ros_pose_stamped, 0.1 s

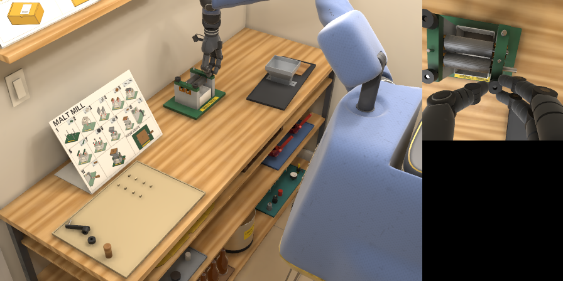R 856 -606 149, 0 1 -100, 6 -100 -1, 13, tips 0 -18 175, 15 19 177, -15 17 177. Base. Camera -146 1031 1297, 41 -67 -63, -85 -53 1
pose: {position: {x: 0.8563, y: -0.6059, z: 0.1486}, orientation: {x: -0.999, y: -0.032, z: -0.002, w: 0.004}}
gripper: {position: 0.0132}
thumb: {thumb_x: 0.0000, thumb_y: -0.0177, thumb_z: 0.1755}
index: {index_x: 0.0152, index_y: 0.0191, index_z: 0.1775}
middle: {middle_x: -0.0152, middle_y: 0.0169, middle_z: 0.1768}
base: {forward: 0.0000, left: 0.0000, turn_left: 0.000}

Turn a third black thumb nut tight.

pose: {position: {x: 0.8578, y: -0.6056, z: 0.1497}, orientation: {x: -0.996, y: 0.090, z: -0.002, w: 0.004}}
gripper: {position: 0.0000}
thumb: {thumb_x: 0.0000, thumb_y: -0.0102, thumb_z: 0.1722}
index: {index_x: 0.0152, index_y: 0.0122, index_z: 0.1750}
middle: {middle_x: -0.0152, middle_y: 0.0119, middle_z: 0.1758}
